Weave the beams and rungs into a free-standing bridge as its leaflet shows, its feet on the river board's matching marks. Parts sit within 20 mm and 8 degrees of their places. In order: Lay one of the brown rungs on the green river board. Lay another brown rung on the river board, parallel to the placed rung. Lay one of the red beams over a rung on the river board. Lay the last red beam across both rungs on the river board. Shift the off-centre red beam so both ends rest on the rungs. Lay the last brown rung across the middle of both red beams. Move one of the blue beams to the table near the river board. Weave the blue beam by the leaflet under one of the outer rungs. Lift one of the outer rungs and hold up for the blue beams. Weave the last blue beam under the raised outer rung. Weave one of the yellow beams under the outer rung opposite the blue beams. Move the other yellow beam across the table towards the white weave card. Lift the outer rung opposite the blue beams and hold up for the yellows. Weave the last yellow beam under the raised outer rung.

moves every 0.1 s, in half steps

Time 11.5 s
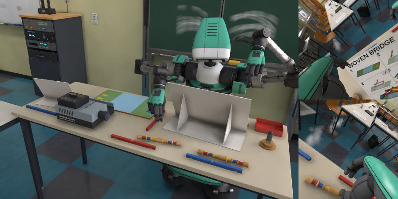C525 R519643512512599496467500405034t515522625i524571625m507571625r490540566l479539560e492611617 L623596531500600500542500591096t515512623i523394624m506394625r490460567l479461560e699603557

R494518499501498498500 L510510485t500496501i500507501m500504500
R486540497500494496500 L521520466500498500500t500490501i500513501m500510500
R484570497497492492500 L538534441t500489501i500514500m500512500
R489586499495490491500 L548540421502498501500t500487500i501511500m500512500
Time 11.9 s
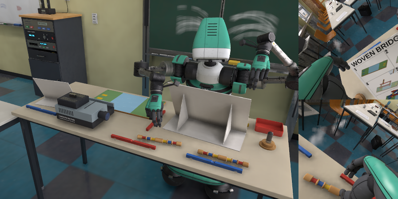C525 R517652512516599496471501404034t515522625i524571625m507571625r490540566l479539560e491615618 L628601522500600500541500591079t515501624i523410625m506405625r490460567l479461560e701607559

R496580503495494491500 L551546409504498502500t500488500i501512500m500512500
R500556504496498494500e489522513 L544548406506500505500t500488500i500513500m500512500
R502528505 L527556409508504506500t500487500i500512500m500512500
L511566410508506506500t500489500i500505500m500512500
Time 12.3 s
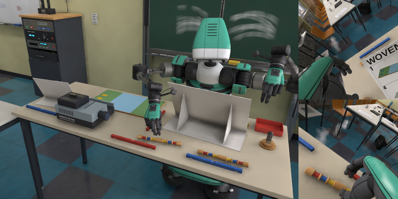C525 R517662512520598494473500404034t515522625i524571625m507571625r490540566l479539560e488621620 L635612504496600506542496590048t515485624i524425625m506421625r490460567l479461560e705613560

L489572414505508507500t500490500i500505500m500507500e493510492
L472576417503508508500t500498500i500504500m500505500
L460574422501502507500t500497500i500503500m500503500
L454576426500496504500r500499499l500500499
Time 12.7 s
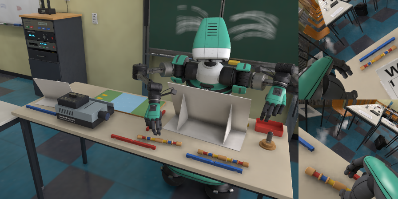C525 R517662513520598494473500404034t515522625i524571625m507571625r490540566l479539560e489621621 L630626487492599510545495589036t515479624i524429625m506428625r490460567l479461560e702615556

L447574427502490501500t500491498i499504499m500505498r500499498l500499498
L444572428503488499500t500498500i500501500m500501500r500500499l500499500
L443574430504494497500t500501500i500499500l500500501
L445576435r500500501
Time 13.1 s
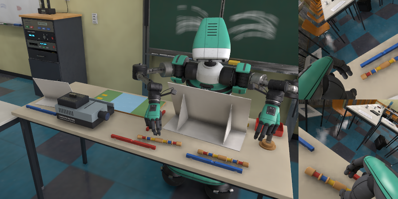C525 R517662512520598494473500404034t515522625i524571625m507571625r490540566l479539560e489621621 L619641473493599512541492591032t515477624i524429625m506429625r490460566l478461560e691617548

L453586450495500502500e466518479
L464592469487496503500
L476578486486500502500
L483558498488506501500
